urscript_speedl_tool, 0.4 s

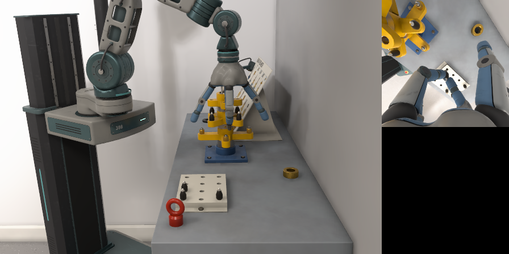R 97 300 1077, 0 100 0, -6 0 -100, 7, tips 0 -12 157, 101 0 155, 0 14 157, -101 0 155. Base. Camera 482, -1 29 96, 100 4 0

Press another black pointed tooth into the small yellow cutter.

speedl(in_tool([0.060, -0.207, -0.108, 0.00, 0.00, 0.00]), a=5)
rq_move(255)
set_thumb([0.000, 0.000, 0.000])
set_index([0.000, 0.000, 0.000])
set_middle([0.000, 0.000, 0.000])
set_ring([0.000, 0.000, 0.000])
set_base([0.000, 0.000, 0.000])
